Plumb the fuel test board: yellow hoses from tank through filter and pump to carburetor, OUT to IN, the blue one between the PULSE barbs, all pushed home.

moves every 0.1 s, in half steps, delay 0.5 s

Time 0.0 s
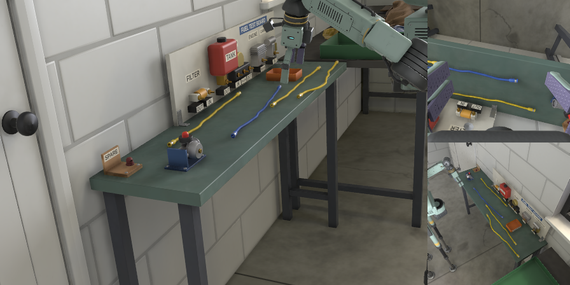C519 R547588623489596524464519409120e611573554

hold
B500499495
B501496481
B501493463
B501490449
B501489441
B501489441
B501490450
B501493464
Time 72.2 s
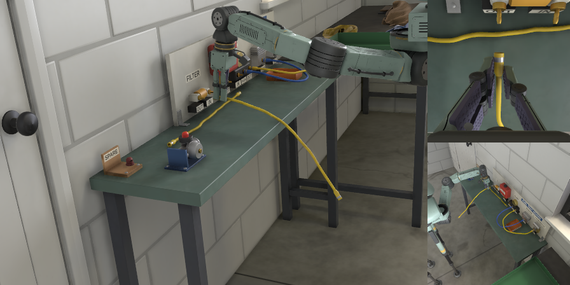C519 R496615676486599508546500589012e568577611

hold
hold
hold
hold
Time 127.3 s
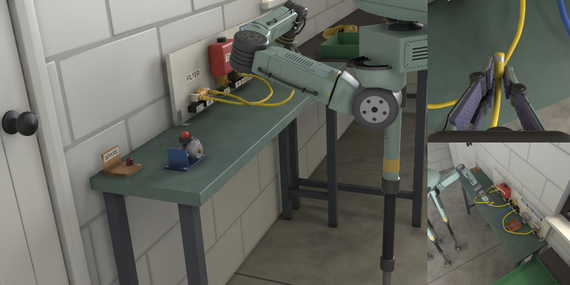C519 R538613716465588532571503570012e520571617

hold
R500500500500500500500
hold
R497500501
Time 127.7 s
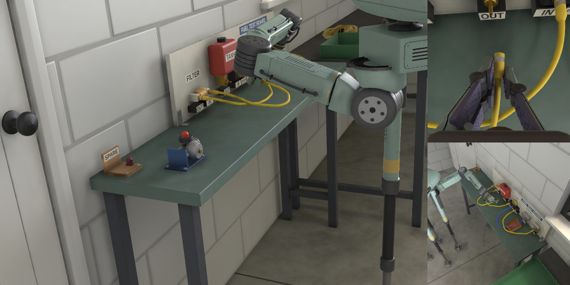C519 R525618720450582526547501588012e521575621

R480496509499498502500
R461494519501496503500e507496509
R460496520
R465496516
R470498515
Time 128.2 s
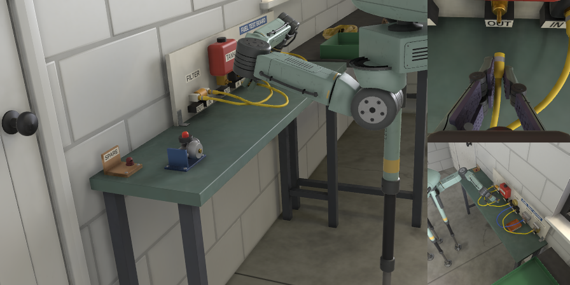C519 R523619721448582526544500590012e521575621

R476500513
R486500508
hold
hold
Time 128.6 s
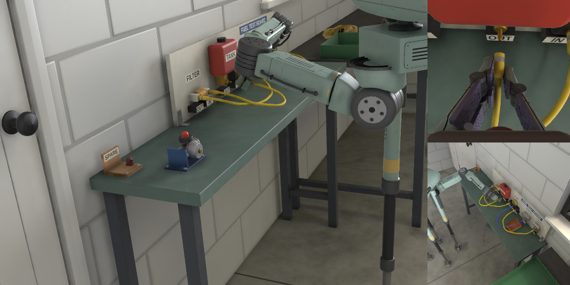C519 R516618724447581525543500590012e522575623

R487500506
R478500510
R476500513501500503500
R470500515
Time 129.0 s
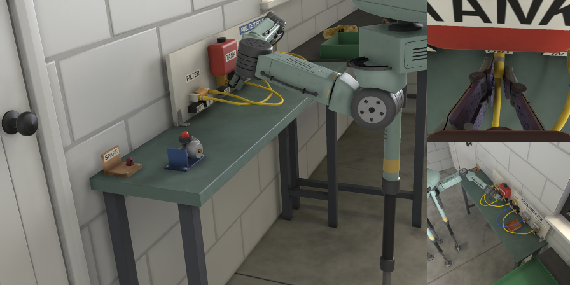C519 R512618726447581525543500590012e522576624

R473500514
hold
R487500506
R493500503
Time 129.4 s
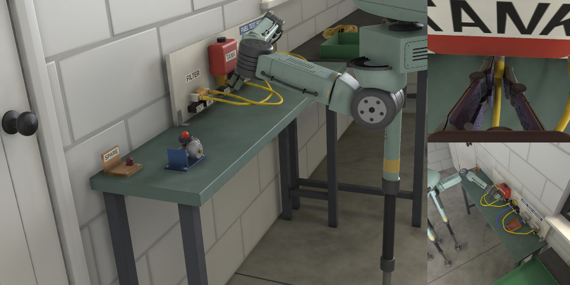C519 R511618727447581524542501591012e523577624

R500500500
R507500497e499492495
hold
hold
